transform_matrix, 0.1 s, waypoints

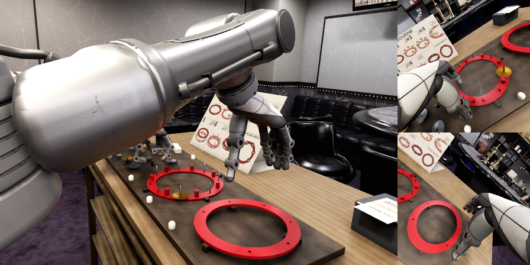R 602 -385 191, 0 0 -100, 98 17 1, 104, tips 9 -10 133, 25 112 135, 7 113 135, -11 113 131. L 542 1 81, 1 -14 -99, -100 1 -1, 27, tips 15 -21 122, 17 -80 124, 7 -47 80, -11 -43 72. Camera 283 -794 376, 44 87 -24, 89 -45 3
right matrix: -0.173 0.985 0.005 0.602 0.985 0.173 0.002 -0.385 0.001 0.005 -1.000 0.191; gripper: 0.104; thumb: 0.009 -0.010 0.133; index: 0.025 0.112 0.135; middle: 0.007 0.113 0.135; ring: -0.011 0.113 0.131
left matrix: -0.013 -1.000 0.006 0.542 -0.990 0.012 -0.140 0.001 0.140 -0.008 -0.990 0.081; gripper: 0.027; thumb: 0.015 -0.021 0.122; index: 0.017 -0.080 0.124; middle: 0.007 -0.047 0.080; ring: -0.011 -0.043 0.072

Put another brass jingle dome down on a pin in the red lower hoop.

right matrix: -0.173 0.985 0.004 0.602 0.985 0.173 0.001 -0.384 0.000 0.005 -1.000 0.191
left matrix: -0.175 -0.984 -0.023 0.531 -0.975 0.177 -0.137 0.057 0.139 -0.001 -0.990 0.080; index: 0.016 -0.080 0.124; ring: -0.011 -0.043 0.071
